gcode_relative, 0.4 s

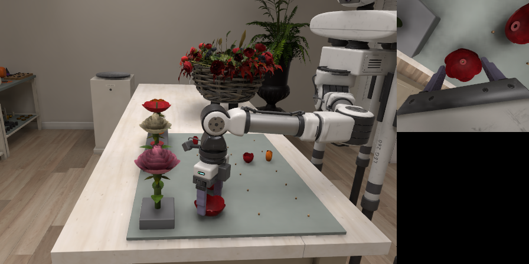R 790 254 948, 0 0 -100, -72 -70 0, 82. Base. Camera 1036 895 1381, -29 -90 -33, -96 29 4

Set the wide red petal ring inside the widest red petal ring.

G91 G1 X-0.9 Y-0.1 Z8.0 A0.0 B0.0 C0.0 S81.0
